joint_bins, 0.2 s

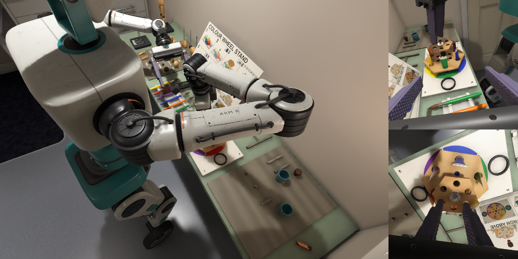R joints 96 33 -105 127 -103 88 -43, 365 -139 143, 18 -16 -97, 66 75 0, 40. L joints 60 57 -77 98 136 -64 91, 384 97 165, -25 -85 -47, -96 29 0, 128. Torso joints 372. Base. Camera -13 -482 787, 38 44 -82, 77 -63 2

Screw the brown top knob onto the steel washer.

132 149 130 129 132 124 103 79 128 128 128 128 128 128 128 255 128 128 128 128
